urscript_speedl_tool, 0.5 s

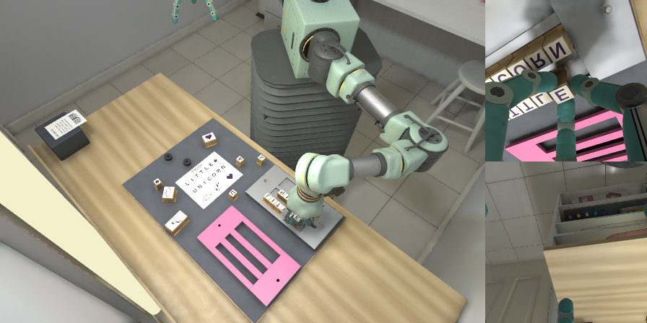R -181 646 1111, 0 100 0, 13 0 -99, 142, tips 0 -82 147, 71 41 147, -71 41 147. L 146 818 376, -3 100 1, 72 3 -70, 15, tips 0 13 146, 16 -9 146, -14 -8 147. Base. Camera 882, -1 82 57, 100 1 0

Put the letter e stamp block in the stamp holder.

speedl(in_tool([0.000, 0.000, 0.000, 0.00, 0.00, 0.00]), a=5) # right
rq_move(0) # right
set_thumb([0.000, 0.000, 0.000]) # right
set_index([0.000, 0.000, 0.000]) # right
set_middle([0.000, 0.000, 0.000]) # right
speedl(in_tool([-0.001, -0.009, 0.010, -0.04, -0.01, -0.03]), a=5) # left
rq_move(254) # left
set_thumb([0.000, 0.000, 0.000]) # left
set_index([0.000, 0.000, 0.000]) # left
set_middle([0.000, 0.000, 0.000]) # left
set_base([0.000, 0.000, 0.000])
